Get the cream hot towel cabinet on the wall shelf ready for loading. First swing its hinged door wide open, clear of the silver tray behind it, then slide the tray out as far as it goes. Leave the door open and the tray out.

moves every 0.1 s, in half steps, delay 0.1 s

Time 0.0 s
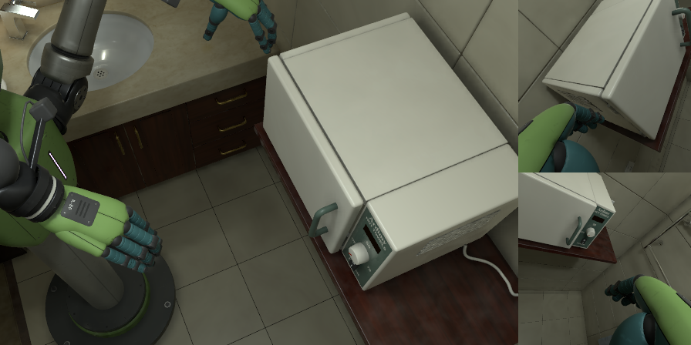C561 R451673319501600500598499481096t515488623i521606624m504606625r487607622l472604602e377677277 L492684421501600500402501520096t515512623i521394624m504394625r487393622l472396602e421679484

hold
R510506499506502497500t500506501i500494501m500494500r500494500l500496502
R524514499517506492500t500511501i500489501m500488500r500488500l500491504
R541524497528508485500t500511501i500488501m500488500r500488500
R553532497537510480500t500512500i500488500m500488500r500488500
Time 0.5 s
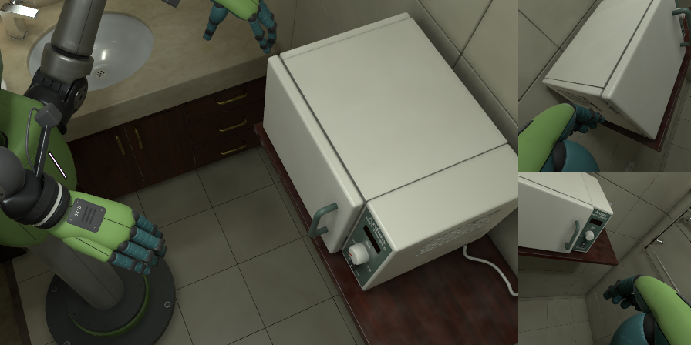C561 R454675319505600508598497478087t515496624i521597626m504598625r488598622l472598605e377679275 L492684421501600500402501520096t515512623i521394624m504394625r487393622l472396602e421679484

R561536498543512477500t500512500i500489500m500488500r500488500l501495503
R564538500545514476500t500512500i500489500m500488500r500488500l501491503e500548454
R564538502545514476500t500513500i500489500m500488500r500488500l501487503
R566538502543514477500t500504500i500499500m500499500r500495500l500490501
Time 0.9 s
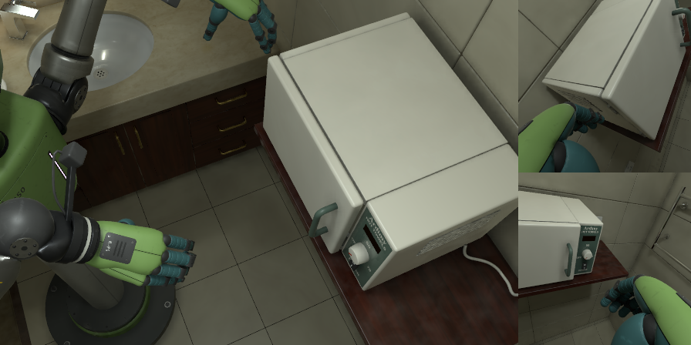C561 R468682320523590538594490467059t515510624i521583626m504584625r488584622l473590609e378688265 L492684421501600500402501520096t515512623i521394624m504394625r487393622l472396602e421679484

R568540503543514477500t501516498i500493499m500497499r500496500l500492500
R570542507545514476500t500501500i500496500m500496500r500497500l500498500
R569542509545514476500t500502500m500495500l500497500e511546475
R571540509545514476500t500499500i500499500m500500501e514540484
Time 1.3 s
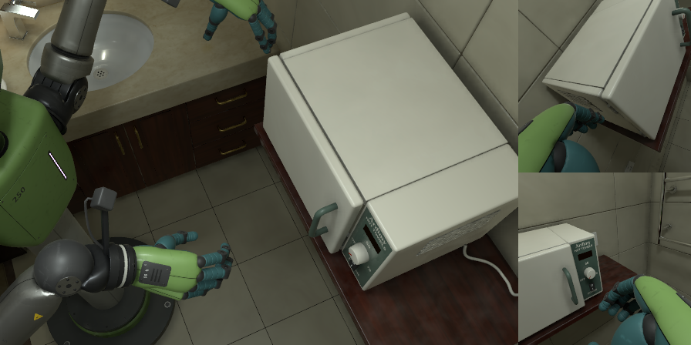C561 R484690322542567561588488454043t515520624i521576625m504578625r488578622l473581609e380699258 L492684421501600500402501520096t515512623i521394624m504394625r487393622l472396602e421679484

R573540511545512476500t501515498i500493499m500498500e524538489
R575542514545512476500t500499500i500499500m500499500
R575544516545514476500t499497501i500501501m500498500
R576544518545514478500i500504501m500499500
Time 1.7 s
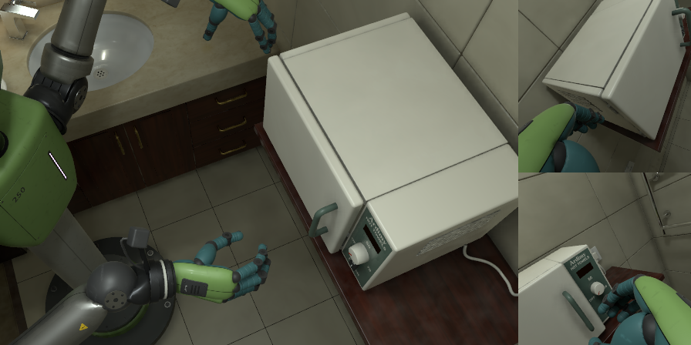C561 R500698325557536574581490443036t516524624i521573625m504576625r488577622l473579609e385708256 L492684421501600500402501520096t515512623i521394624m504394625r487393622l472396602e421679484

R572538517543512477500i500502500
R568534519539512479500t500499500
R557528515533510482500e570606523
R543522512524508487500e557602527
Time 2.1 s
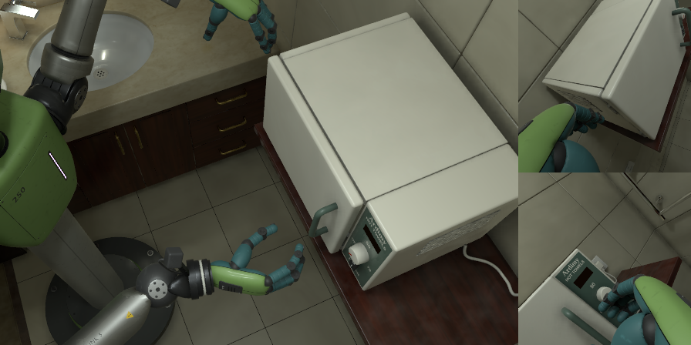C561 R516705330566504575575497434043t515518625i521576626m504576625r488577622l473579609e400724258 L492684421501600500402501520096t515512623i521394624m504394625r487393622l472396602e421679484

R528514504515506492500e538572521
hold
R502498500502502498500
hold
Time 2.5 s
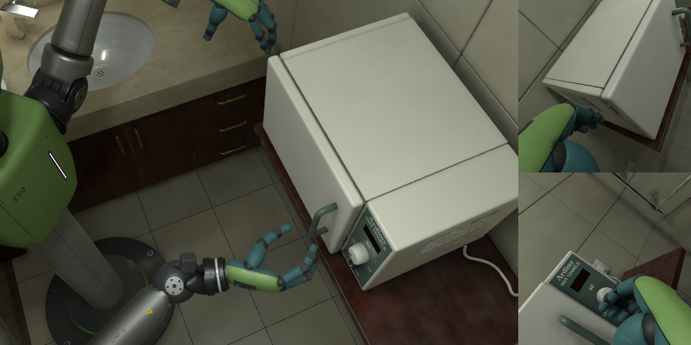C561 R520706330568494573573500432043t515518625i521576625m504576625r488577622l473579609e408739262 L492684421501600500402501520096t515512623i521394624m504394625r487393622l472396602e421679484

Rt500501500i500499500m500499500r500499500
R509500511502504500500t500505500i500495500m500495500r500495500l500495500
R523500527502510498500e538530535
R534502535502514496500t500505500i500495500m500495500r500495500l500495500e552546551
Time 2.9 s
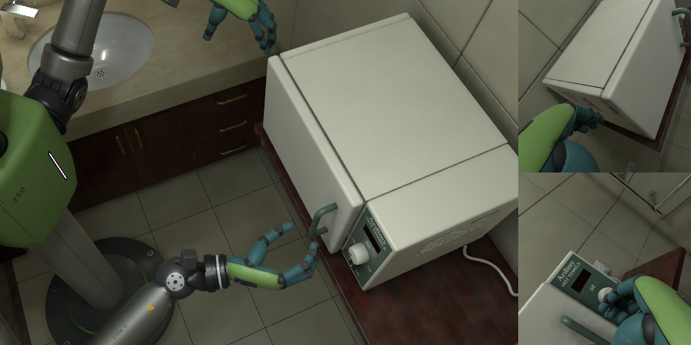C561 R522706332570493571572500430038t515520625i521573625m504573625r488574622l473576609e409740263 L492684421501600500402501520096t515512623i521394624m504394625r487393622l472396602e421679484

R536502533502514496500t500505500i500495500m500495500r500495500l500495500e549546557
R529498528502512496500t500505500i500495500m500495500r500495500l500495500e542538554
R525498523502510496500t500505500i500495500m500495500r500495500l500495500e534536549
R516500516502508498500t500505500i500495500m500495500r500495500l500495500e524526535
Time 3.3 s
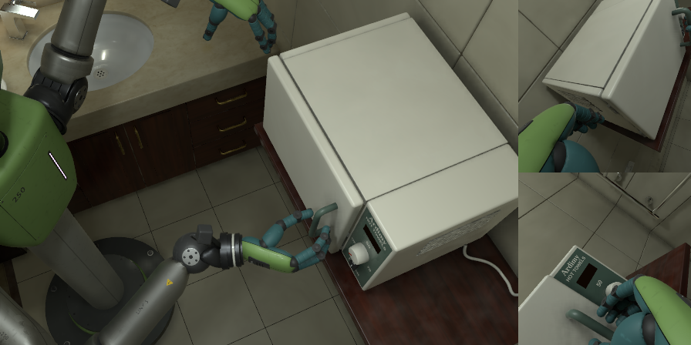C561 R529706338576490564565500424026t515526625i521567626m504567625r488568622l472570609e419749275 L492684421501600500402501520096t515512623i521394624m504394625r487393622l472396602e421679484

R507500507t500505500i500495500m500495500r500495500l500495500
Rt500505500i500494500m500495500r500495500l500495500
Rt500505500i500494500m500495500r500495500l500495500
Rt500505500i500494500m500495500r500495500l500495500
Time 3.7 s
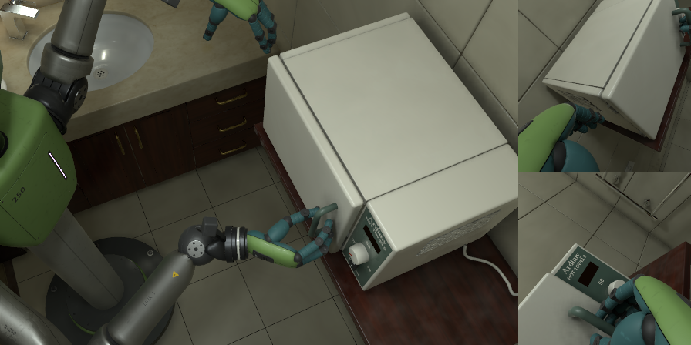C561 R531706339578489562563500422014t515532625i521561626m504561626r488562622l472564609e422752279 L492684421501600500402501520096t515512623i521394624m504394625r487393622l472396602e421679484

Rt500505500i500494500m500494500r500494500l500495500
R494500499t500505500i500494500m500494500r500494500l500495500
R486500496500502500500t500505500i500494500m500494500r500494500l500495500e496514498
R479500493500504500500t500506500m500495500r500495500l500495500e496522499
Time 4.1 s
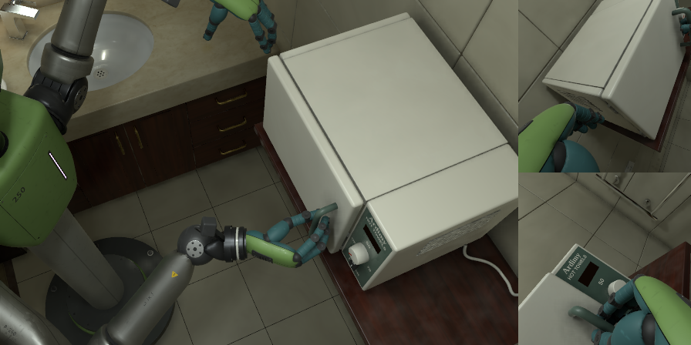C561 R530706339578489562563500422002t515537625i521554626m504554626r488555622l472558609e422752279 L492684421501600500402501520096t515512623i521394624m504394625r487393622l472396602e421679484

R474500495500504500500t501509497i499493497m500498499r500493500l501499500e494524497
R467498494500506500500t502523490i498483492m500495496r501495498l501497499
R461498493500506500500t505535481i498477489m501492494r501492496l502496499
R472500496500504500500t505537479i499479489m501492495r501493496l501497499
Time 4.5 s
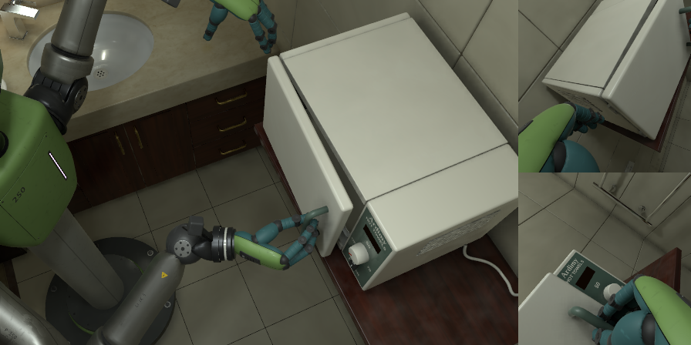C561 R524706338580489559559500419000t515539624i520553625m504551624r487551622l472557610e421756278 L492684421501600500402501520096t515512623i521394624m504394625r487393622l472396602e421679484

Rt505535480i499479490r501495498l501496499
R498500498t505534482m500495498
Rt505533482
Rt504532483i498480490
R482500496500502502500t502516493i498490496m500498499r500498499l500498499
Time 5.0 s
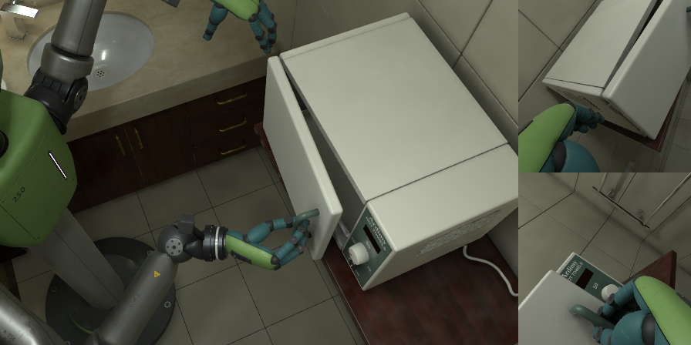C561 R522706338581489558558499419000t515541623i522552625m505549623r488549621l472557610e420757277 L492684421501600500402501520096t515512623i521394624m504394625r487393622l472396602e421679484

R457498492499506504500t500501500i501500500m500501500r499500500l500501500
R430498493497508508500t500499500i501501500r500501500e481492473
R410498497495510509500t500499500i501502500m500502500r500502500l500502500e478486469
R401498504493512511500e483482476
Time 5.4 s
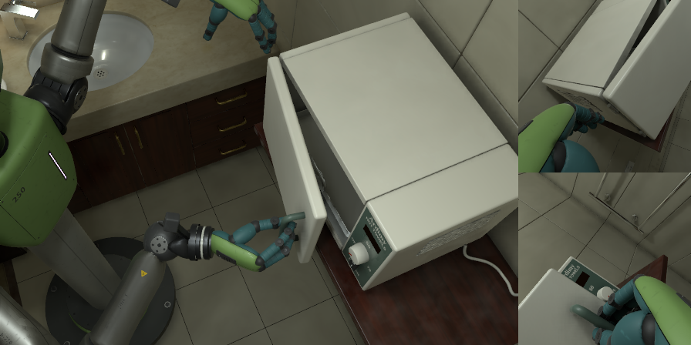C561 R514706336583492555555500417000t515539624i522553626m505550624r487550622l472558610e418757274 L492684421501600500402501520096t515512623i521394624m504394625r487393622l472396602e421679484

R402498512495512511500e492478485
R405500518495510511500e499476494
R415500521495510511500t500501499e506474503
R431498521495508509500e513474510
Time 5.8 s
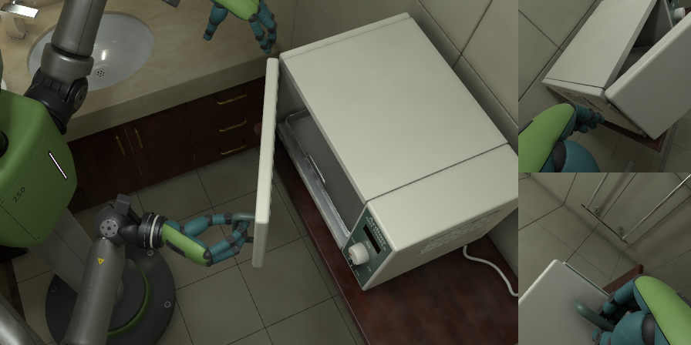C561 R493706338588501548548500412000t515538624i522554625m505551623r487552622l472559610e415753270 L492684421501600500402501520096t515512623i521394624m504394625r487393622l472396602e421679484

R445498521495506507500t500502499e514478514
R466500514498504504500e511486511
hold
R498500502
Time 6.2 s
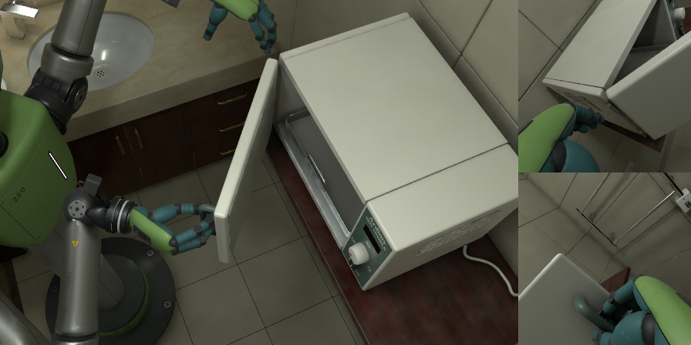C561 R481706341590507543543500410000t515538623i522554625m505551623r487552622l472559610e418748272 L492684421501600500402501520096t515512623i521394624m504394625r487393622l472396602e421679484

hold
Rt501501500i500501500m500501500r500501500l500501500
Rt501495500i500508500m500508501r500511501l500507500
R500500502t500486500i500514500m500513501r500516500l501508500
R498500504t500481500i500516500m500518501l500512500
